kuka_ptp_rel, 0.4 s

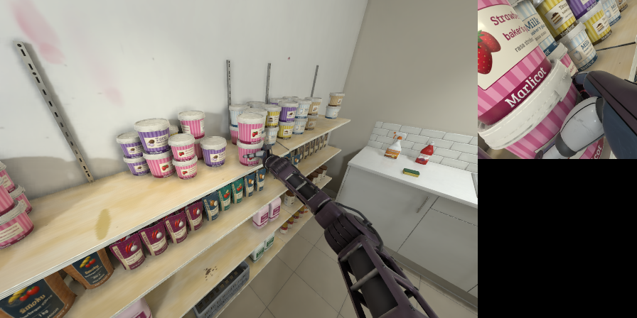R joints 67 34 -53 63 29 -23 116, 772 -200 1375, 70 69 -18, 70 -71 0, 81, tips 12 -14 102, 18 100 97, 4 96 102, -11 95 100, -23 85 87. Torso joints 937. Base. Head -11 28. Camera 142 -22 1687, 87 -17 -47, -19 -98 0

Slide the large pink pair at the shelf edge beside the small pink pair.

PTP_REL {A1 0.09, A2 -0.04, A3 -0.13, A4 -0.28, A5 0.20, A6 0.18, A7 -0.12}
GRIP(80.0)
SET_thumb({thumb_x 0.8, thumb_y 20.2, thumb_z 3.7})
SET_index({index_x -0.4, index_y -8.1, index_z 3.6})
SET_middle({middle_x -0.6, middle_y -6.3, middle_z 1.4})
SET_ring({ring_x 0.4, ring_y -1.8, ring_z 0.6})
SET_little({little_x 1.0, little_y 3.7, little_z -2.3})
